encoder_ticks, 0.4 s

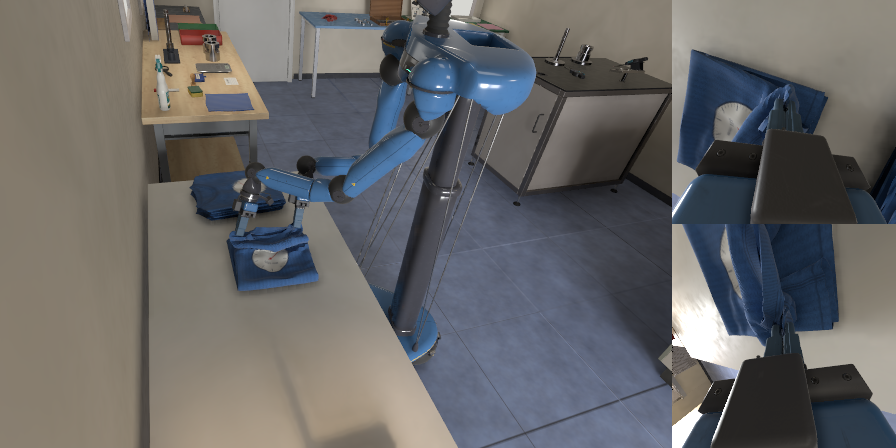R joints -26 -3 105 25 -81 19, 413 45 79, 13 52 -85, 16 -85 -50, 6. L joints -23 29 64 -27 -88 42, 620 101 78, 24 39 -89, 38 -88 -28, 5. Torso joints 737. Base. Camera 464 1333 1061, -12 -79 -60, -99 8 10
1758,2016,3243,2328,1123,2266,6,1792,2375,2772,1741,1050,2529,5,737,0,0,2048

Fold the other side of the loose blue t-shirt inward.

1810,2021,3189,2347,1134,2217,6,1763,2446,2592,1716,1122,2623,0,737,0,0,2048
